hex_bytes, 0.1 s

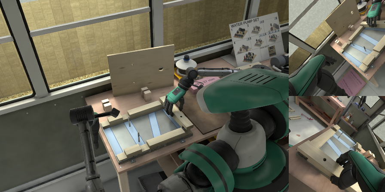R 112 898 1029, 1 100 -3, -88 -1 -48, 32, tips 15 23 124, 20 70 125, 4 70 125, -12 69 122, -27 68 110. L -227 723 718, -1 100 0, 16 0 -99, 96, tips 15 12 123, 21 -106 124, 4 -106 125, -13 -107 122, -28 -104 102. Base. Camera 950, -3 60 80, 100 6 0

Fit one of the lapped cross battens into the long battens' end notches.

8078128117E97E47FED3780A80C7FF7FF7F27FF800800800800800800800800800800800800800800800000800800800800800800800800800800800800800800800800800800
